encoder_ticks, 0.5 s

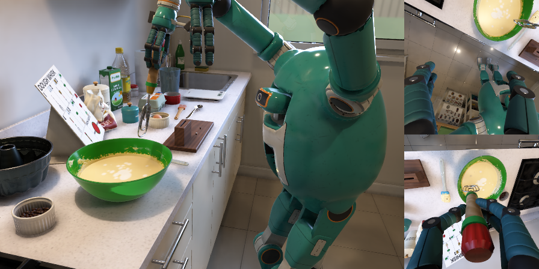R joints 133 33 -87 65 118 -85 -6, 508 52 336, 25 15 -96, 36 90 24, 14, tips 0 -16 144, 12 15 146, -12 17 146. L joints 135 72 -89 79 122 -114 129, 424 279 399, 0 1 -100, 0 -100 -1, 126, tips 0 75 145, 12 -74 147, -12 -74 147. Torso joints 481. Base. Camera 522 978 497, -15 -92 -37, -99 15 2
3558,2426,1057,2792,3387,1085,1977,14,0,-16,144,12,15,146,-12,17,146,3579,2872,1040,2947,3437,745,3519,126,0,75,145,12,-74,147,-12,-74,147,481,0,0,2048

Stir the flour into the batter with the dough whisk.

3554,2341,1056,2699,3354,1130,1969,0,0,9,131,12,-4,137,-12,-5,137,3581,2873,1041,2947,3437,744,3520,126,0,75,145,12,-74,147,-12,-74,147,481,0,0,2048
